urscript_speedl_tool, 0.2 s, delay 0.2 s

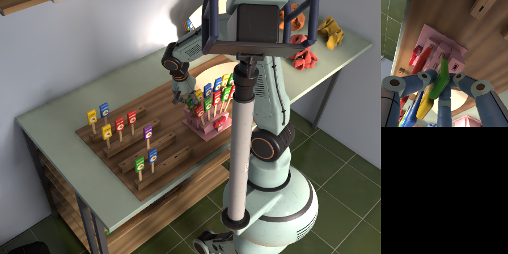R 58 1042 1129, 25 95 19, -68 3 73, 6, tips 0 -20 147, 6 3 146, -6 4 146. Base. Camera 1242, 4 73 69, 100 -6 0

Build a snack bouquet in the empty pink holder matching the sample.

speedl(in_tool([0.000, 0.000, 0.000, 0.00, 0.00, 0.00]), a=5)
rq_move(193)
set_thumb([0.000, -0.047, -0.001])
set_index([0.061, 0.036, 0.002])
set_middle([-0.061, 0.035, 0.002])
set_base([0.000, 0.000, 0.00])
